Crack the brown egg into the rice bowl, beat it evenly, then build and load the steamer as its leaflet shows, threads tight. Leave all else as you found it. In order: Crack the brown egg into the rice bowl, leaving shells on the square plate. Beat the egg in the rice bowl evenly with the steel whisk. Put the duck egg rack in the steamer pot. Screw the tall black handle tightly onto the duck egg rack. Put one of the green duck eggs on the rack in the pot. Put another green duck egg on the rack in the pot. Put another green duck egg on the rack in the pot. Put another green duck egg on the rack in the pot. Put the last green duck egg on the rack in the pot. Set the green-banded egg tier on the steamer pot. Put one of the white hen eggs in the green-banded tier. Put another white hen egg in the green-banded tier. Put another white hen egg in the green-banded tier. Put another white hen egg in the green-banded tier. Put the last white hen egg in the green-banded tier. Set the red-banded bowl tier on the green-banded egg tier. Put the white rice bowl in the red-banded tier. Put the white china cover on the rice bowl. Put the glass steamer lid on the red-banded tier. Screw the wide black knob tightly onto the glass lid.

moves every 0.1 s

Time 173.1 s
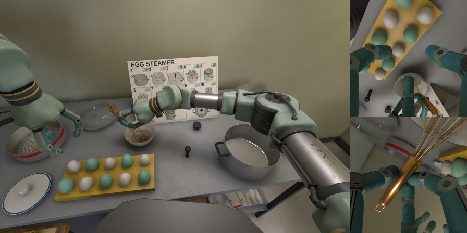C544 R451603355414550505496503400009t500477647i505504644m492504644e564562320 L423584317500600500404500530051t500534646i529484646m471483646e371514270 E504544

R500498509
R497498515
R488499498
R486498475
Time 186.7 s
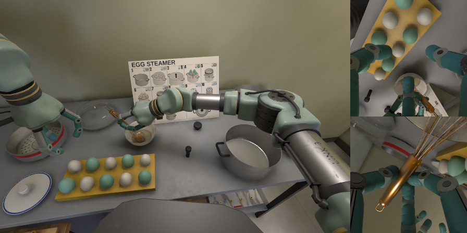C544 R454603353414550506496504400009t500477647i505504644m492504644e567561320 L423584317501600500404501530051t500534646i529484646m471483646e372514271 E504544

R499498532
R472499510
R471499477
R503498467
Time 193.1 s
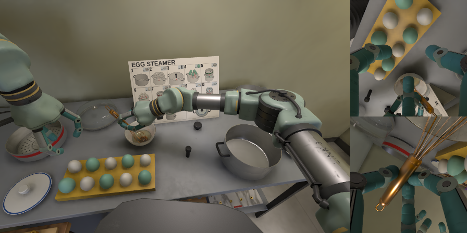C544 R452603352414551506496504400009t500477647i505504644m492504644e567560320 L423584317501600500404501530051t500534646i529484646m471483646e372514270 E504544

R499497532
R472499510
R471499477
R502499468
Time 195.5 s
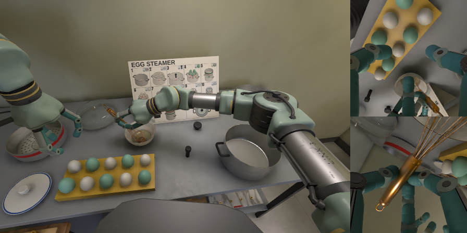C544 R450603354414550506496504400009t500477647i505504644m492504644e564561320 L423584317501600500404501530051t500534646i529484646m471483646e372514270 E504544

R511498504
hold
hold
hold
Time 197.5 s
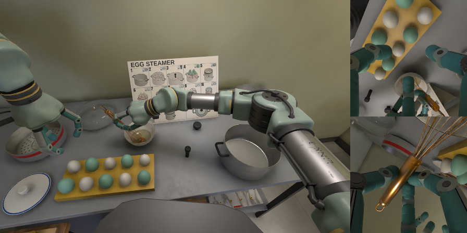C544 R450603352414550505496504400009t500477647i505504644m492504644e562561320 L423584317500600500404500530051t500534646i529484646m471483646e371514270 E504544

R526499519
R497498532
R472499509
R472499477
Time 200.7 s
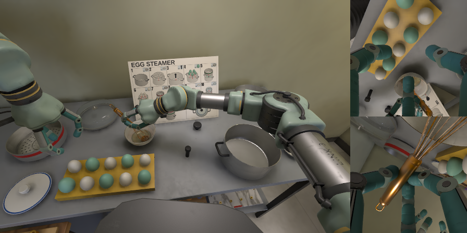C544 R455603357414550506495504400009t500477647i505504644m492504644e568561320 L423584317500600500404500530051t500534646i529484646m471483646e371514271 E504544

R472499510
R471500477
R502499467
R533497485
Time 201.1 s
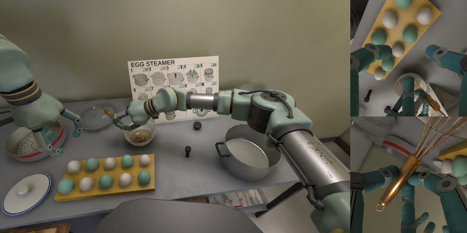C544 R450603352414550505496504400009t500477647i505504644m492504644e562561320 L423584317501600500404501530051t500534646i529484646m471483646e372514270 E504544

R529497517
R500498533
R475499512
R473500481
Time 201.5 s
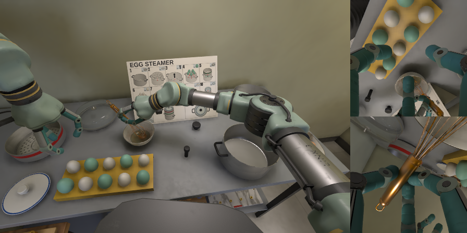C544 R449603359413550505496503400009t500477647i505504644m492504644e560564319 L422584317500600500405500530051t500534646i529484646m471483646e370514270 E504544

R491499474
R510497489
R517497504
hold
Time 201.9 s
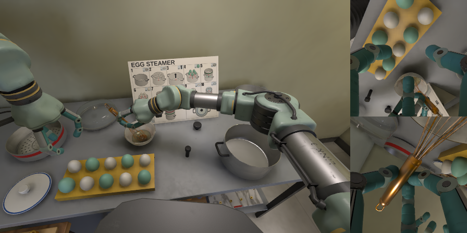C544 R451603355414550506496504400009t500477647i505504644m492504644e564562320 L423584317500600500404500530051t500534646i529484646m471483646e371514271 E504544

R504499501
hold
hold
hold
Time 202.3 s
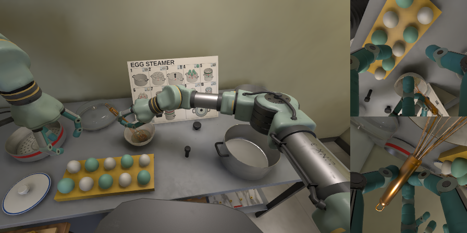C544 R451603355414550505496503400009t500477647i505504644m492504644e564562320 L423584317500600500404500530051t500534646i529484646m471483646e371514270 E504544

hold
R500498509
R497499515
R489499499
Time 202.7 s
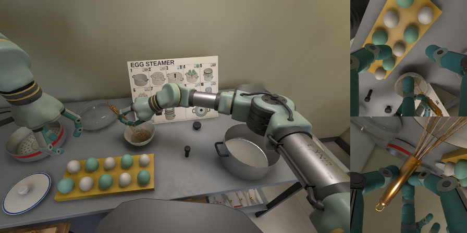C544 R450603359414550505496503400009t500477647i505504644m492504644e562563320 L423584317500600500404500530051t500534646i529484646m471483646e371514270 E504544

R486499475
R508498471
R533497489
R526498520
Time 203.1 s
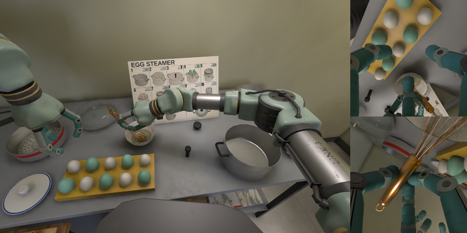C544 R454603353414550506496504400009t500477647i505504644m492504644e566561320 L423584317501600500404501530051t500534646i529484646m471483646e371514271 E504544

R497498533
R472499510
R472499476
R504499467
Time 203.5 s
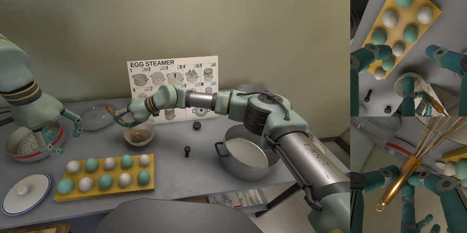C544 R447603354414550505496503400009t500477647i505504644m492504644e560563319 L422584317500600500404501530051t500534646i529484646m471483646e371514270 E504544

R534497485
R529498518
R498498532
R472499510
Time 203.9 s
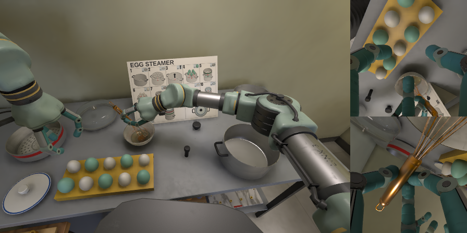C544 R452603360413550505496503400009t500477647i505504644m492504644e564563320 L422584317500600500405500530051t500534646i529483646m471483646e370514271 E504544

R471499477
R503498468
R533497485
R529498518
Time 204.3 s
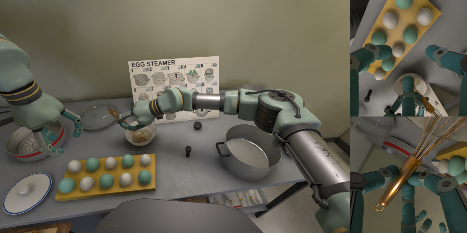C544 R452603353414551506496504400009t500477647i505504644m492504644e567561320 L423584317501600500404501530051t500534646i529484646m471483646e372514270 E504544

R499498532
R472499510
R471499477
R503499467
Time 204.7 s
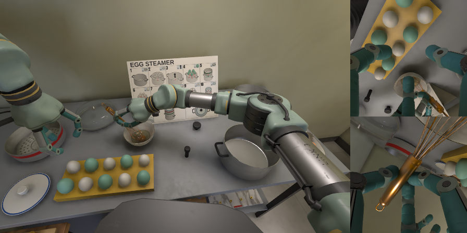C544 R447604354414550505496503400009t500477647i505504644m492504644e560563319 L422584317500600500404501530051t500534646i529484646m471483646e371514270 E504544

R533497485
R529498518
R499498532
R473499510
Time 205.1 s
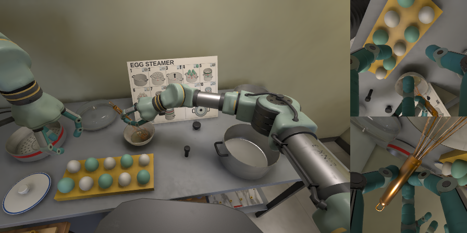C544 R452603360413550505496503400009t500477647i505504644m492504644e564563320 L422584317500600500405500530051t500534646i529483646m471483646e370514271 E504544

R471499477
R502499467
R533497485
R529497518
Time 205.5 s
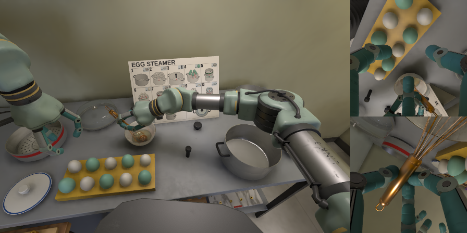C544 R454603353414550506496504400009t500477647i505504644m492504644e567561320 L423584317501600500404501530051t500534646i529484646m471483646e372514270 E504544

R499497533
R472499510
R471500476
R503499467
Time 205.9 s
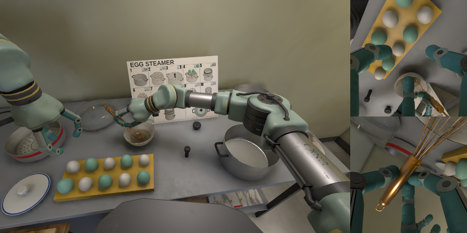C544 R447604354414550505496503400009t500477647i505504644m492504644e560563319 L422584317500600500404501530051t500534646i529484646m471483646e371514270 E504544

R534497485
R529497518
R499498532
R472499510
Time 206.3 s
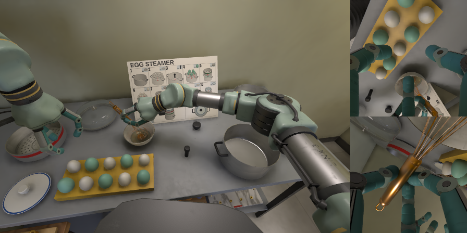C544 R452603360413550505496503400009t500477647i505504644m492504644e564563320 L422584317500600500405500530051t500534646i529483646m471483646e370514271 E504544

R471500477
R503499467
R533497485
R529497518
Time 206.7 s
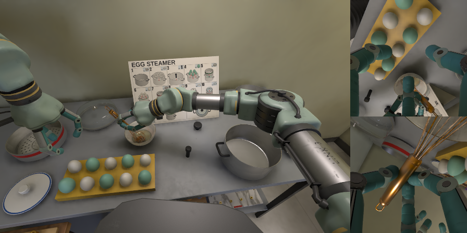C544 R454603353414550506496504400009t500477647i505504644m492504644e567561320 L423584317501600500404501530051t500534646i529484646m471483646e372514270 E504544

R499498533
R475499512
R474500481
R492499474
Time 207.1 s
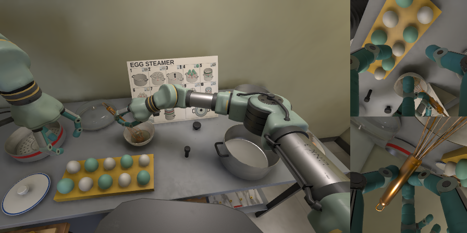C544 R447604355414550505496503400009t500477647i505504644m492504644e560563319 L422584317500600500404501530051t500534646i529484646m471483646e371514270 E504544

R510497489
R517497504
hold
hold
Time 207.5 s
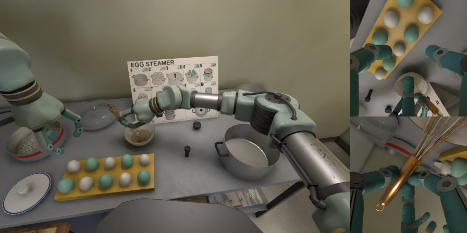C544 R451603356414550505496503400009t500477647i505504644m492504644e563562320 L423584317500600500404500530051t500534646i529484646m471483646e371514271 E504544

hold
hold
hold
hold
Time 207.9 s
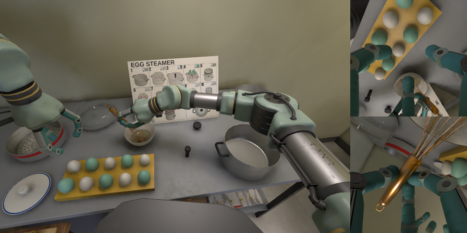C544 R451603356414550505496503400009t500477647i505504644m492504644e564562320 L423584317500600500404500530051t500534646i529484646m471483646e371514270 E504544

R501498509
R497498514
R489499498
R485498475
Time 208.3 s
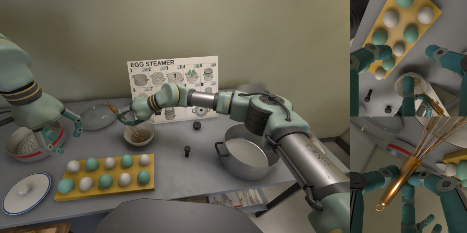C544 R449603357414550505496503400009t500477647i505504644m492504644e561564320 L423584317500600500404500530051t500534646i529484646m471483646e371514270 E504544

R508498472
R533497490
R527499520
R497498532
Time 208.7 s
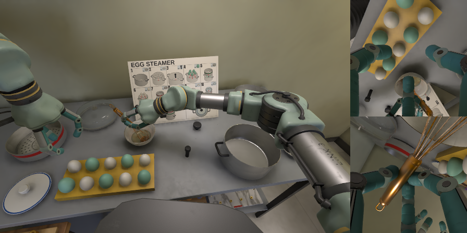C544 R455603357414550506495504400009t500477647i505504644m492504644e568562320 L423584317500600500404500530051t500534646i529484646m471483646e371514271 E504544

R472499509
R472499476
R504499467
R534497485
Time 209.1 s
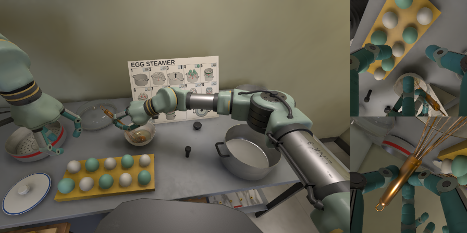C544 R450604352414550505496504400009t500477647i505504644m492504644e562561320 L423584317501600500404501530051t500534646i529484646m471483646e372514270 E504544

R528498518
R498498533
R472499510
R471499477
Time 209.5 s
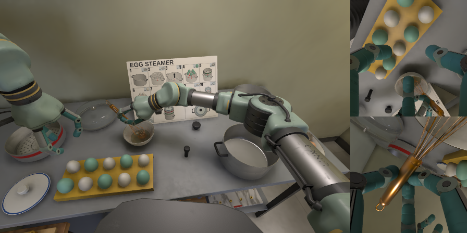C544 R448603359414550505496503400009t500477647i505504644m492504644e560564319 L422584317500600500405500530051t500534646i529484646m471483646e370514270 E504544

R503499467
R533497485
R529497518
R499497533
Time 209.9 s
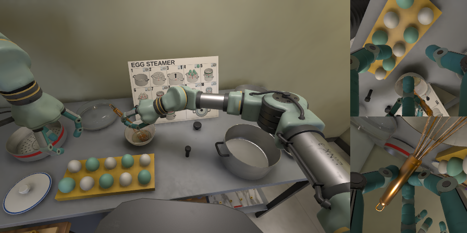C544 R455603357414550506495504400009t500477647i505504644m492504644e568562320 L423584317500600500404500530051t500534646i529484646m471483646e371514271 E504544

R473499510
R471500477
R503499467
R533497485
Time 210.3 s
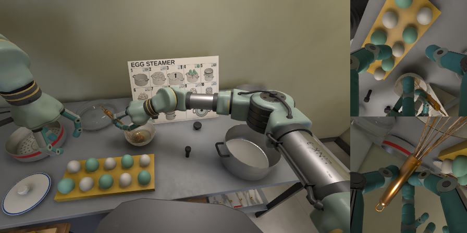C544 R447604353414550505496503400009t500477647i505504644m492504644e562561320 L423584317501600500404501530051t500534646i529484646m471483646e371514270 E504544

R529497518
R499498532
R472499510
R471500477
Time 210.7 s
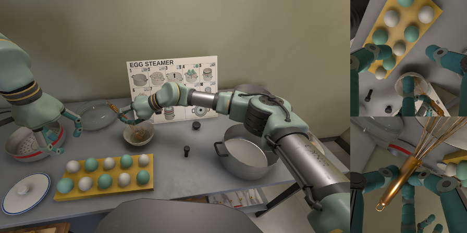C544 R448603359413550505496503400009t500477647i505504644m492504644e560564319 L422584317500600500405500530051t500534646i529484646m471483646e370514270 E504544

R503499467
R534497485
R529497518
R499498533
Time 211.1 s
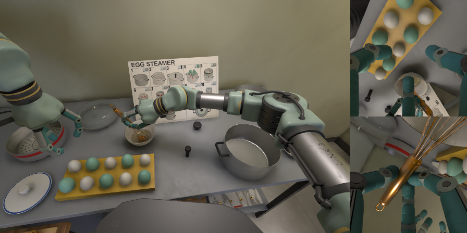C544 R455603357414550506495504400009t500477647i505504644m492504644e568562320 L423584317500600500404500530051t500534646i529484646m471483646e371514271 E504544

R472500510
R471500477
R503499467
R533496485
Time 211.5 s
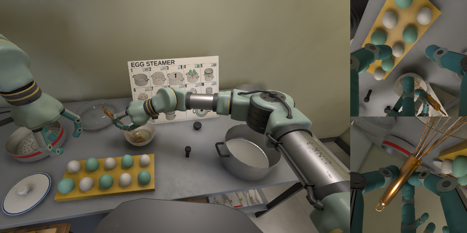C544 R449604352414550505496504400009t500477647i505504644m492504644e562561320 L423584317501600500404501530051t500534646i529484646m471483646e372514270 E504544

R529497518
R499497532
R472500510
R471500477
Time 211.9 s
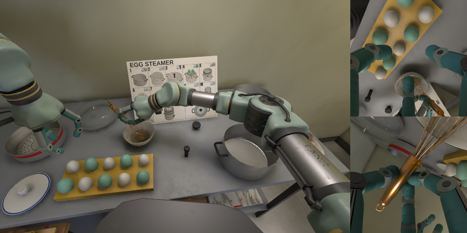C544 R448603359413550505496503400009t500477647i505504644m492504644e560564319 L422584317500600500405500530051t500534646i529484646m471483646e370514270 E504544

R503499467
R533496485
R529497518
R499498533
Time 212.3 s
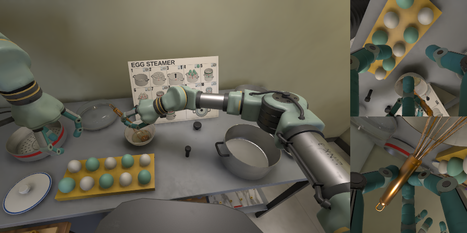C544 R455603355414550506495504400009t500477647i505504644m492504644e568562320 L423584317500600500404500530051t500534646i529484646m471483646e371514271 E504544

R475500511
R474500481
R492499474
R510497490
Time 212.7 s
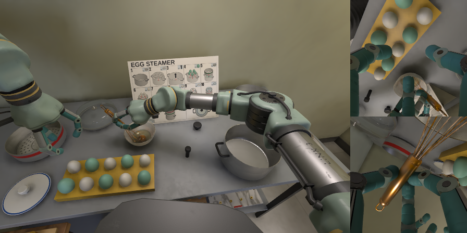C544 R448604354414550505496503400009t500477647i505504644m492504644e561562320 L423584317501600500404501530051t500534646i529484646m471483646e372514270 E504544

R517497504
hold
hold
hold
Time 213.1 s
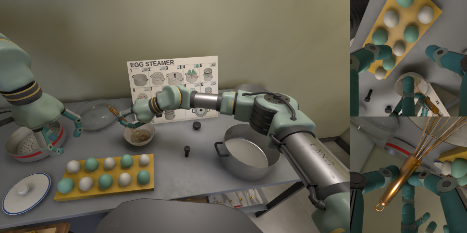C544 R451603356414550505496503400009t500477647i505504644m492504644e563563320 L423584317500600500405500530051t500534646i529484646m471483646e370514270 E504544

hold
hold
hold
hold
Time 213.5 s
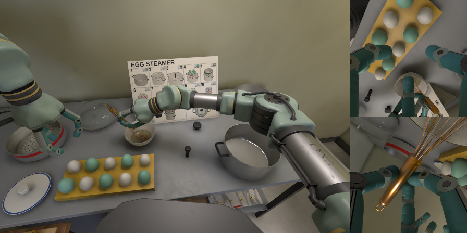C544 R451603356414550505496503400009t500477647i505504644m492504644e564562320 L423584317500600500404500530051t500534646i529484646m471483646e371514270 E504544

hold
hold
hold
hold
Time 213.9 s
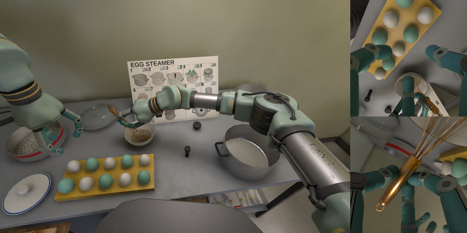C544 R451603356414550505496503400009t500477647i505504644m492504644e563563320 L423584317500600500404500530051t500534646i529484646m471483646e371514270 E504544

hold
hold
hold
hold
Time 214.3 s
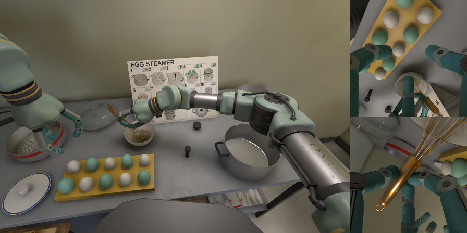C544 R451603356414550505496503400009t500477647i505504644m492504644e563563320 L423584317500600500404500530051t500534646i529484646m471483646e371514270 E504544

hold
hold
R501497508
R499497513
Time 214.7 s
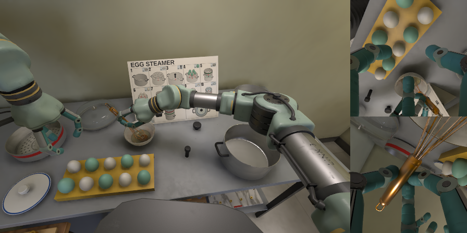C544 R451603357414550505496504400009t500477647i505504644m492504644e563563320 L423584317500600500404500530051t500534646i529484646m471483646e371514270 E504544

R491497498
R487498475
R508498472
R533497489
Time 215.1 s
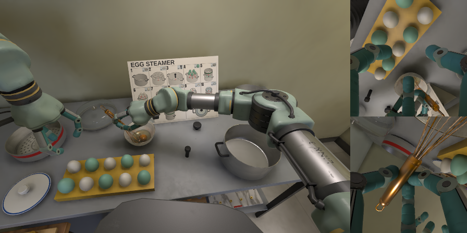C544 R450603352414550505496504400009t500477647i505504644m492504644e562561320 L423584317500600500404500530051t500534646i529484646m471483646e371514270 E504544

R526498519
R497498533
R472499510
R472499477
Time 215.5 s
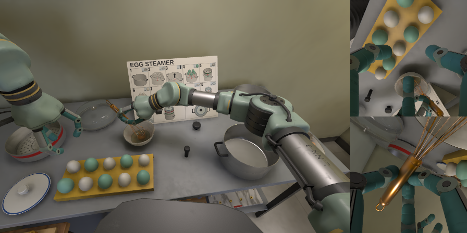C544 R449603359414550505496503400009t500477647i505504644m492504644e560564319 L422584317500600500404500530051t500534646i529484646m471483646e370514270 E504544

R504499467
R534497485
R529498518
R498498532
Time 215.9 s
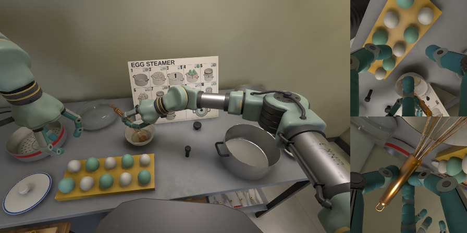C544 R455603357414550506495504400009t500477647i505504644m492504644e568561320 L423584317500600500404500530051t500534646i529484646m471483646e371514271 E504544

R472499510
R471499477
R503498468
R533497485
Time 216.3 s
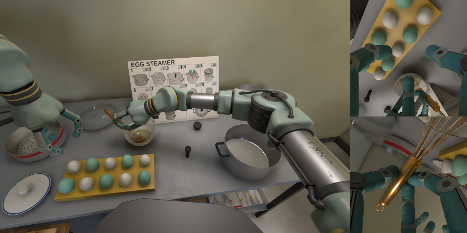C544 R448603353414550505496503400009t500477647i505504644m492504644e562561320 L423584317501600500404501530051t500534646i529484646m471483646e371514270 E504544

R529498517
R499498532
R472499510
R471500477
